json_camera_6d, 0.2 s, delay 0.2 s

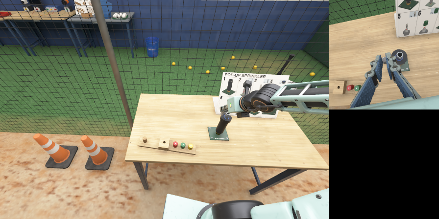R 303 -2 697, -3 11 99, 100 -5 3, 12. Base. Camera 778, 0 -68 -74
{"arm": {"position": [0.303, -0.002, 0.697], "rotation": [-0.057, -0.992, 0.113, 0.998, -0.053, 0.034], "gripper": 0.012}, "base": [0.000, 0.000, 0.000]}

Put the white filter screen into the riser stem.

{"arm": {"position": [0.315, -0.005, 0.702], "rotation": [-0.056, -0.992, 0.114, 0.998, -0.053, 0.026], "gripper": 0.008}, "base": [0.000, 0.000, 0.000]}
